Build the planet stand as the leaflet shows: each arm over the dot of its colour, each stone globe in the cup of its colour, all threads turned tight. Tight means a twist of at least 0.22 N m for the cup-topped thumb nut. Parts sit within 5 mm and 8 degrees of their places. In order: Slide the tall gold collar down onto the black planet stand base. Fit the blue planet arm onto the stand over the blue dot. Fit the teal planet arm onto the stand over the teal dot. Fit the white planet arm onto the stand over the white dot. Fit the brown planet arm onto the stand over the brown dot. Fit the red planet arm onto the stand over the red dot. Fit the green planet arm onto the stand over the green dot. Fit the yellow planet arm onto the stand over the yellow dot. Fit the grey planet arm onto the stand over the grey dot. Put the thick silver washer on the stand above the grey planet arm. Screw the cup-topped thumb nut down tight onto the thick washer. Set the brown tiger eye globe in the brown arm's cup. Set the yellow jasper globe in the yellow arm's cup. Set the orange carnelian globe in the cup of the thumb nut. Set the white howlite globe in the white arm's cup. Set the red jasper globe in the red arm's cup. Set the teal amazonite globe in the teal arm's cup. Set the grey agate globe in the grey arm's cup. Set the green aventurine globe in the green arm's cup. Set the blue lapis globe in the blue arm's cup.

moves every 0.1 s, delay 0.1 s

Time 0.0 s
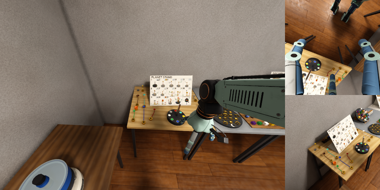C538 R557610314500600501401500513142t500418647i571541647m429541647e553512234

hold
B503501501
B512502502
B525504504
B537506506
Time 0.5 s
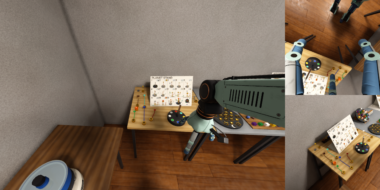C538 R557609314500600501401500513142t500418647i571541647m429541647e553513234

B547508507
B554509508
B560510510
B562510510
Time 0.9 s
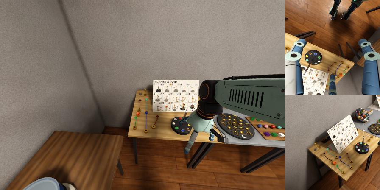C538 R557610314500600501401500513142t500418647i571541647m429541647e553512231

B562510510
B560510510
B556510509
B548508508
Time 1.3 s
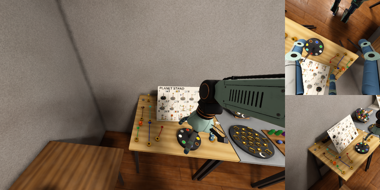C538 R557610313500600501401500513142t500418647i571541647m429541647e553512230

B538506506
B527504505
B516503503
hold
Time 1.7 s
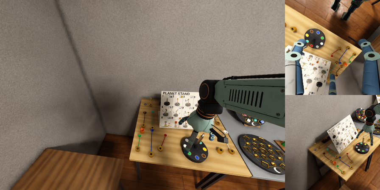C538 R557610313500600501401500513142t500418647i571541647m429541647e553512232

hold
hold
hold
hold
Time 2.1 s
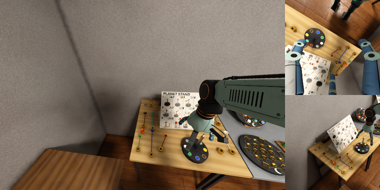C538 R557610314500600501401500513142t500418647i571541647m429541647e553513234

hold
hold
R514505499500501500500t500503500i497498500m503498500
R530512499500502500500t500512500i490494500m510494500
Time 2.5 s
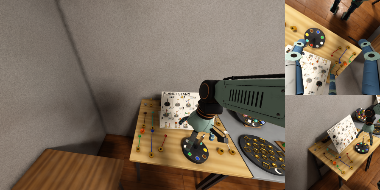C538 R558610314500600501401500513142t500418647i571541647m429541647e553512234

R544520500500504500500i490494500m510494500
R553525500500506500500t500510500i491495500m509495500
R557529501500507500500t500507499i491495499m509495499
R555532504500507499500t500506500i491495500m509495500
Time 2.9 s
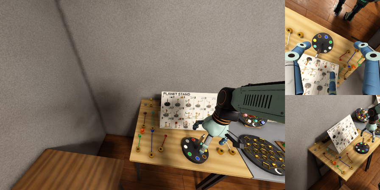C538 R578619313499600501402499520122t500431647i559534647m441534647e555513240

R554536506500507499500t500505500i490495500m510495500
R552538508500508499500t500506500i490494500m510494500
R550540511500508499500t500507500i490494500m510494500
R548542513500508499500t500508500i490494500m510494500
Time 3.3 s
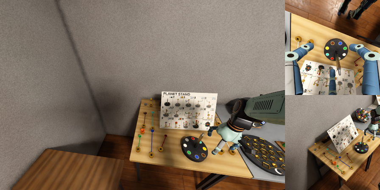C538 R601635316499600501405499531099t500438647i548528647m452528647e565519254

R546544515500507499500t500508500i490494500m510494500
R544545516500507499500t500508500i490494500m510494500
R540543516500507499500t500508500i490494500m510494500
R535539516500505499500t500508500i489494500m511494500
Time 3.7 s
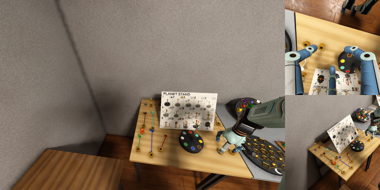C538 R621654322499600500409499541075t500448647i536521647m464521647e580531270

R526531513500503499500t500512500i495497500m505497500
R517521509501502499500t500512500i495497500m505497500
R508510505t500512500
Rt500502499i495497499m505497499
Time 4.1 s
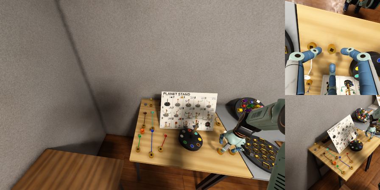C538 R631665327499600500411499545054t500461647i529516647m471516647e590542279

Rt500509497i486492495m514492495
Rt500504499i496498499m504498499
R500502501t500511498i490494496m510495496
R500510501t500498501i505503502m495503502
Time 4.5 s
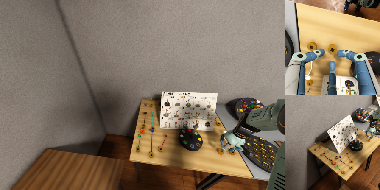C538 R631665327500600500411500545036t500469645i520512644m480512644e591543279

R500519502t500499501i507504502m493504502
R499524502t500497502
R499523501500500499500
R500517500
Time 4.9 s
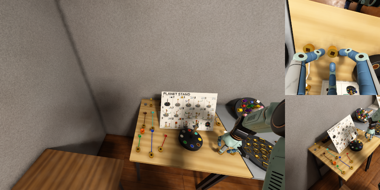C538 R631674328500600500411500545044t500469646i526515646m474515646e592547282

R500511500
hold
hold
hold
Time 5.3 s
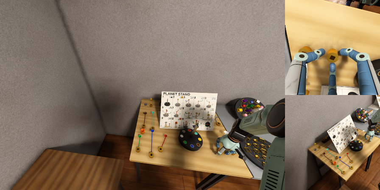C538 R631678328501600500411500545046t500469647i527515646m473515646e594550284

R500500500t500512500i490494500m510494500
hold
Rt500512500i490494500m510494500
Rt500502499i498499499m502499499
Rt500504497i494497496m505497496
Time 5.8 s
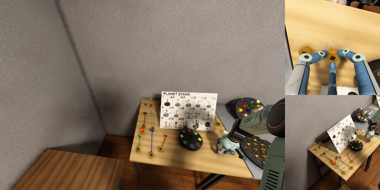C538 R631678328501600500411500545029t500478647i520511647m481511647e594550284

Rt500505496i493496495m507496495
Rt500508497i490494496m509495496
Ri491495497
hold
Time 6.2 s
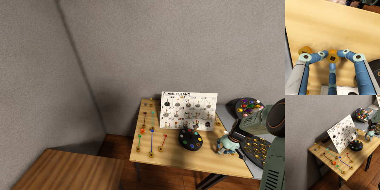C538 R631678328501600500411500545028t500479646i519511646m481511645e594550284

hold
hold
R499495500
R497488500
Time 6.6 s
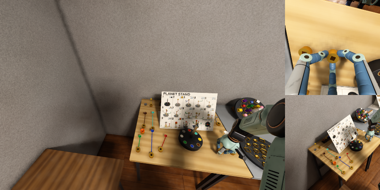C538 R631678328501600500411500545027t500479646i519511646m481511646e594550284

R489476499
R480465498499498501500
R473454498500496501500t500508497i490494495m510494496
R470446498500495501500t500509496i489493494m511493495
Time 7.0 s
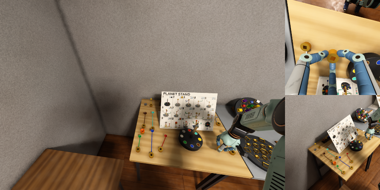C538 R625665327500600500410500543027t500479646i519511646m481511646e589543281

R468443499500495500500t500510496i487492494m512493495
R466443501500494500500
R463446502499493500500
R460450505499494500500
